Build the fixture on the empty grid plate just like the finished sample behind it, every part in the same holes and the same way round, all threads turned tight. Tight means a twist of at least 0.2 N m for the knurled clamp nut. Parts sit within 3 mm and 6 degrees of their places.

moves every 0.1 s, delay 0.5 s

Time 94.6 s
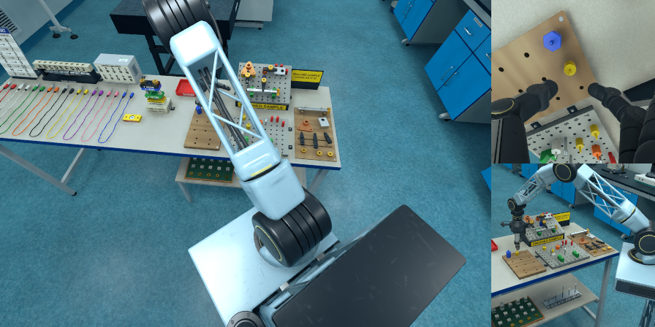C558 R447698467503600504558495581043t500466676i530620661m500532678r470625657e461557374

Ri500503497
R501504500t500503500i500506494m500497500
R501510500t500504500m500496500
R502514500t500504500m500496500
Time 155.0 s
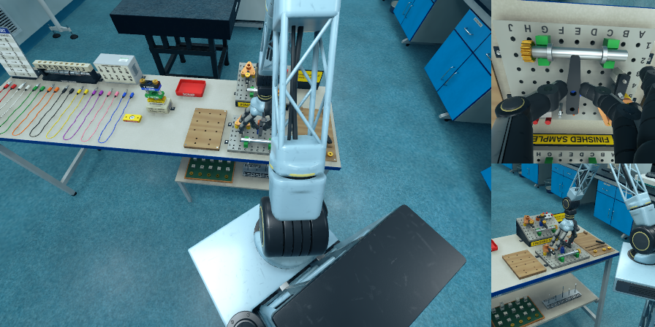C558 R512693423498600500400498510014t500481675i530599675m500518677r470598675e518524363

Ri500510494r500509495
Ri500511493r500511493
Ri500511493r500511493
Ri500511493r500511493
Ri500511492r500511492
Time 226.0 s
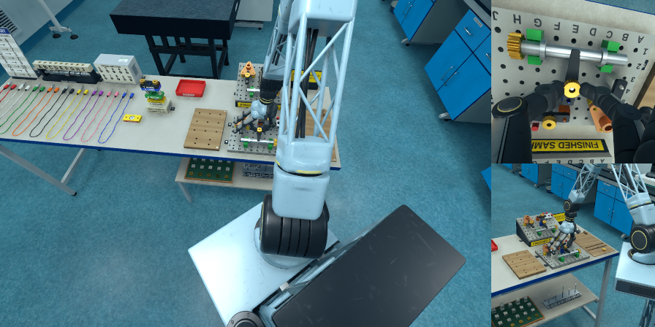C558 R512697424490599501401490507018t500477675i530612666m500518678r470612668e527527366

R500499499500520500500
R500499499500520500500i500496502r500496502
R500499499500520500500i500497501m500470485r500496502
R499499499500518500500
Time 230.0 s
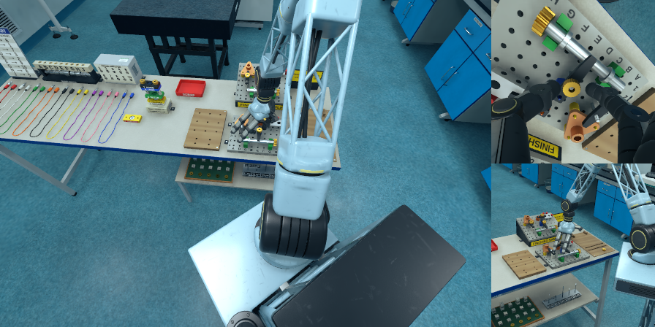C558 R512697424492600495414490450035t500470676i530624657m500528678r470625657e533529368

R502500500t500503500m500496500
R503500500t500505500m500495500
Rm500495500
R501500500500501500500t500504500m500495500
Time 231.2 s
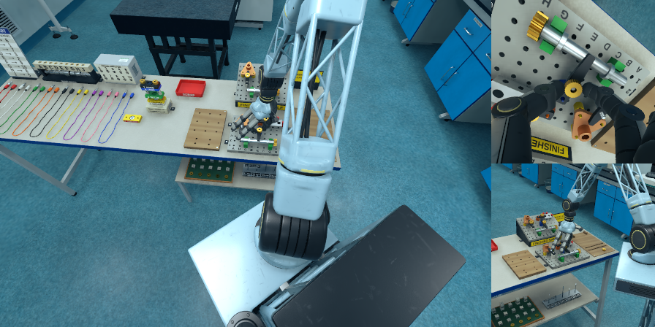C558 R512697424490599496406490466024t500476676i530624657m500523678r470625657e533529368

R501499500500520500500i500492506r500492506
R501499500500520500500i500492505r500492505
R500499500500520500500i500492505r500492505
R500499500500520500500i500492505r500492505
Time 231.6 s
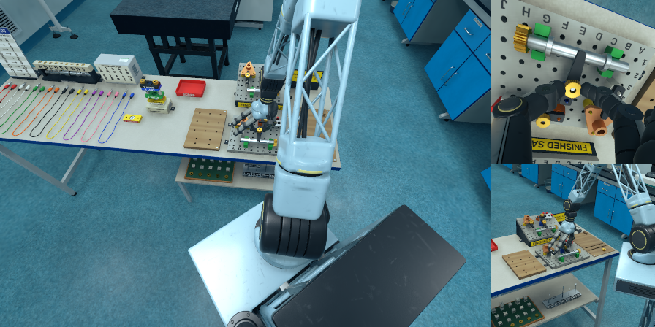C558 R512697424490599500401490493018t500478675i530617663m500519677r470618662e529528367

R500499500500520500500i500492505r500492505
R501499499500520500500i500493504m500470486r500492505
R500499499500520500500i500496502r500493504e486497497
R500499499500520500500
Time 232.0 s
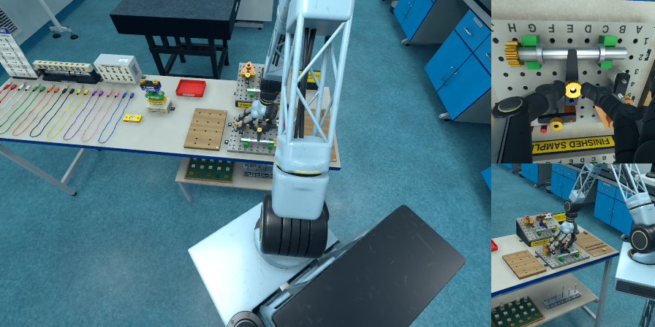C558 R512697424490599503404490524018t500478675i530606671m500520677r470607670e526527366

R500499499500520500500i500498500r500498501
R500499500500519500500
R500499500500512500500i500497501r500499500
hold
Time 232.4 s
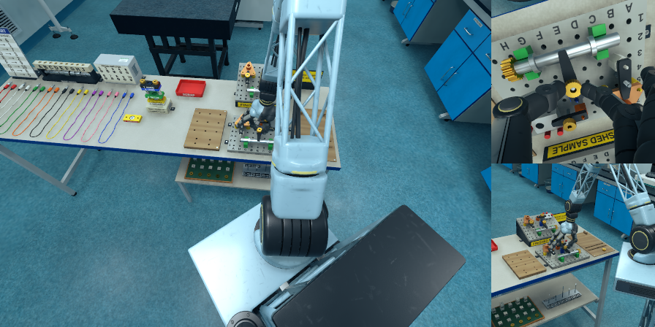C558 R512697424491599505414490550018t500478675i530599675m500520677r470598675e521526365

hold
R501500500500501500500t500514494m500476490r500499500
Rt500505498m500492497r500499500
Rt500499500i500501500m500500501r500501500
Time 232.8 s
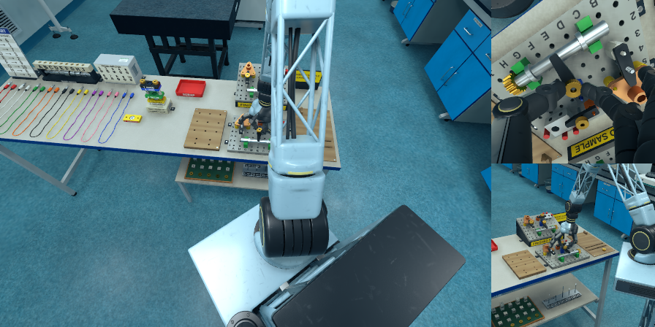C558 R512697424492599507426490566018t500478675i530596675m500520677r470596676e517525365

Rm500501500r500501500
R500499500t500499500
R500497499t500499500m500500499
R499492499t500497500m500502499
R501486499t500492500i500509495m500506499r500509495
R509480497t500489501i500516491m500510500r500517490
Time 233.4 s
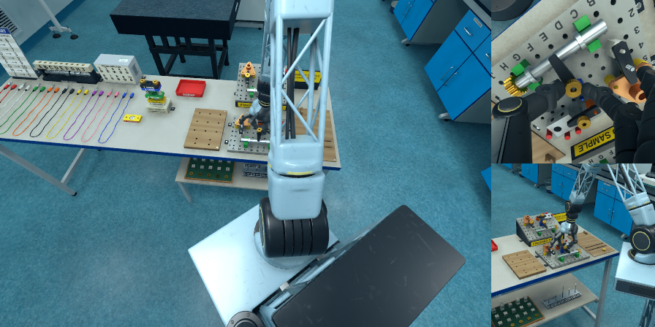C558 R512697424492599507426490567022t500477675i530596676m500522679r470597676e517525365

R520477493500499500500i500517490r500517490
R537482487500495499500i500516489r500516489
R550490483499490499500t500497500i500513490r500513490
R559497481498485498500i500510492r500510492
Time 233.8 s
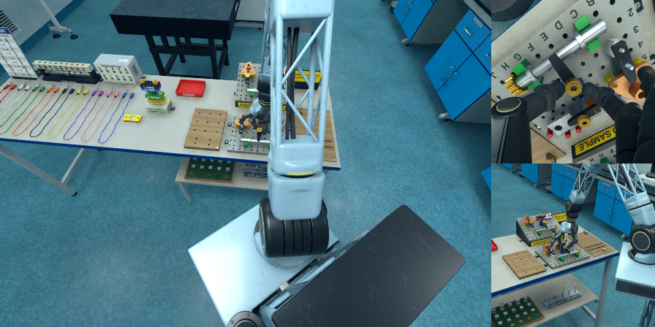C558 R512695423492599507426490567025t500475675i530597676m500524678r470596676e517524362

R562499480498483497500e531498493
R562500478498481497500i500503497e529499493
R562501479498480496500r500501499e530500493
R563502480498480496500e531501494
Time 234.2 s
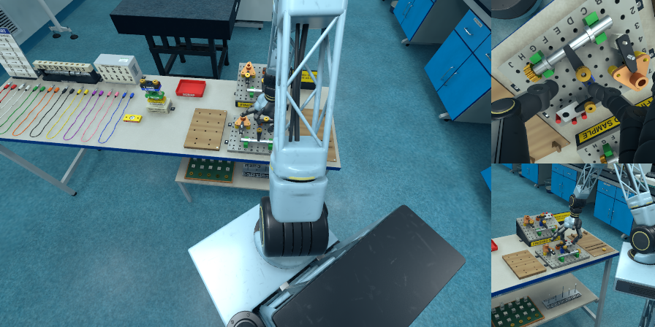C558 R523687420493600507423490563044t500466676i530616664m500532678r470616664e525519356

R562504480498481496500
R560510479499483497500
R557519480499485497500
R546530484499490498500
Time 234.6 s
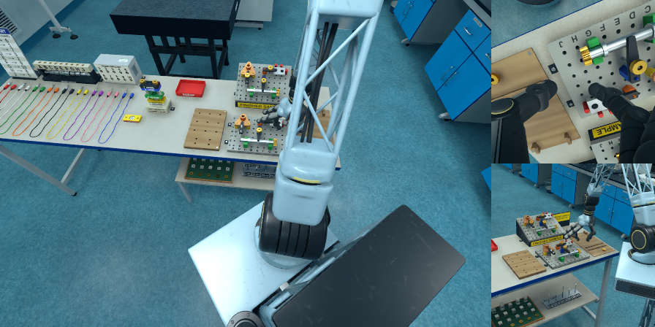C558 R548687412495600503410494542045t500465676i530624658m500533678r470624657e538518352

R532536490
R517535495500499499500
R508529498
R502517499
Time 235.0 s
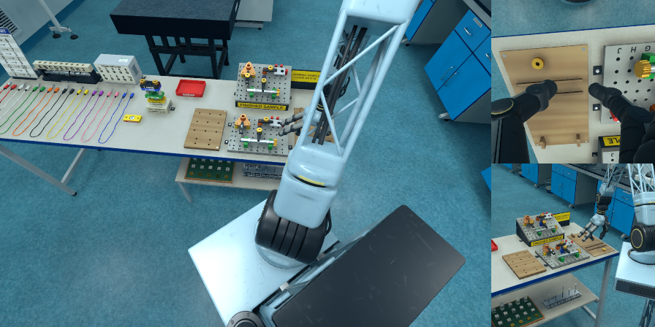C558 R575691402499600501401499515045t500465676i530624657m500533678r470625657e553520351

hold
hold
hold
hold
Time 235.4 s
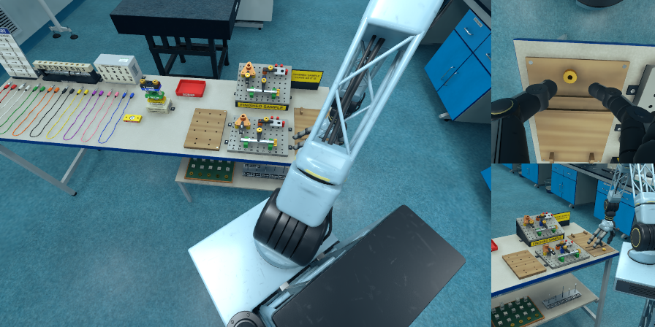C558 R584703399499600500401499511045t500465676i530624657m500533678r470625657e563529358

R499506502t500503500m500497500
R499512502t500505500m500496500
R500515503500500499500m500496500
R500513502t500505500m500496500
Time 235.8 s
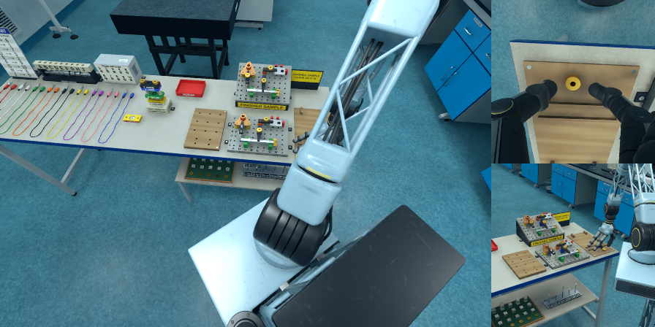C558 R585706399500600500401500511045t500465676i530624657m500533678r470625657e563530359

R499509500t500505500m500496500
R500505500t500505500m500496500
R501502500t500505500m500496500
R500501500t500505500m500496500
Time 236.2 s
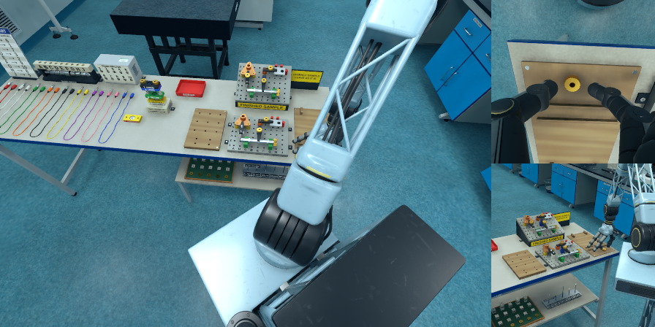C558 R584710400500600500401500511038t500468676i530624657m500530678r470625657e564533362

Rt500505500m500496500
Rt500505500m500496500
Rt500501500m500498500
Rt500505498i500496503m500492497r500496503
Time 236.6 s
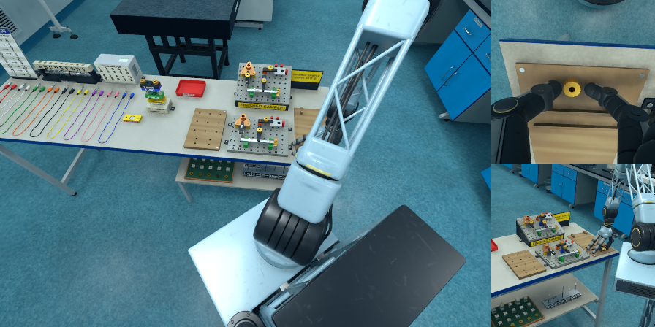C558 R584713400501600500401501511030t500473676i530624657m500526678r470625657e564535364

R500499500t500508497i500493506m500486495r500493506
R500496500t500510496i500492506m500484494r500493506
R500490500t500510496i500492506m500484494r500492506
R499482500i500492506m500484495r500492506
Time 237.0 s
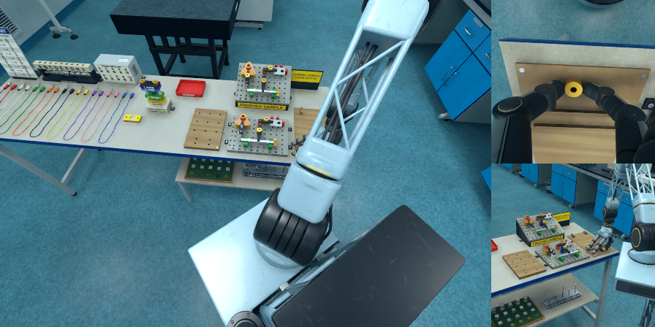C558 R584713400501600500401501511023t500476676i530624658m500523678r470624658e564535364

R495472501i500492505r500492506
R489464503i500492505r500492505
R476461508i500492505m500484494r500492505
R463463514i500492504r500492505e463477485
R450472518i500493504r500492505e459483493
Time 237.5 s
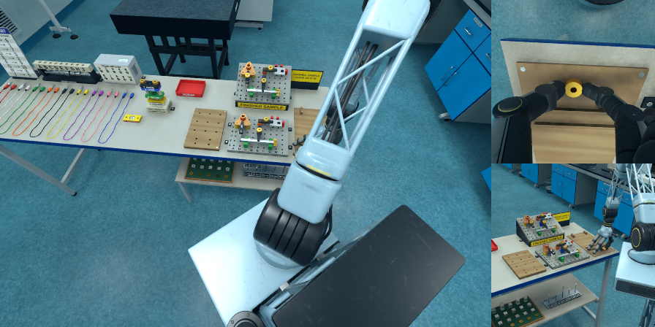C558 R584709400501600500401501511021t500478675i530614665m500522678r470614665e563532362

R443482520i500493504e460490499
R440491521e463496505
R440497522i500494503r500499500e465500509
R439499522e466502511
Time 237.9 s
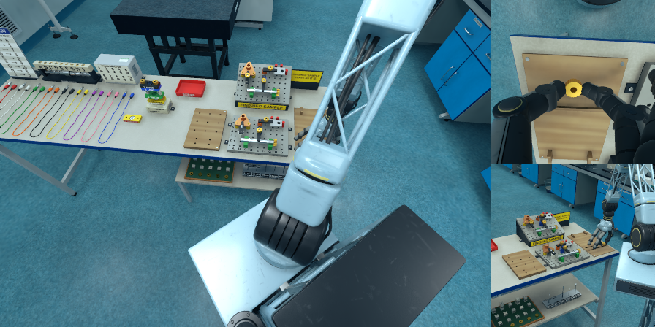C558 R576695403501600501401501511020t500478675i530604671m500521678r470605671e552522354

R439500522500500501500e467503511
R439500522r500498501e467504510
R439500521
R439500522r500497501
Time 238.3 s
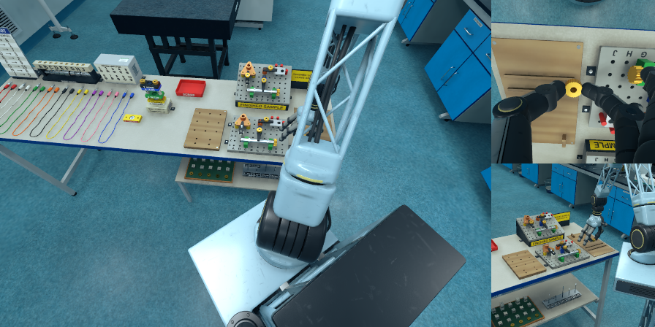C558 R555689411501600500401501511020t500478675i530598674m500521678r470599675e537520355

R440499522
R441500521
R442501520r500499500
R448503518
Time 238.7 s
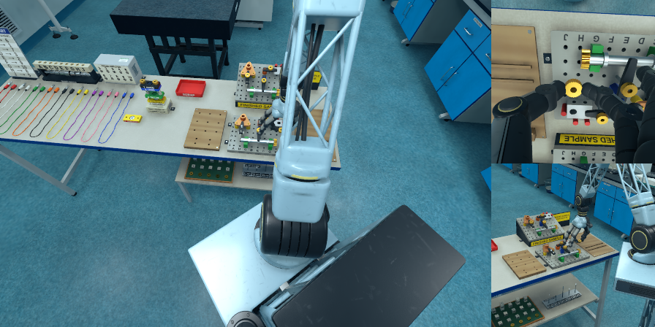C558 R528690420501600500401501511020t500478675i530595676m500521678r470598675e522521360

R457507515
R473513510
R486516505
R495511502
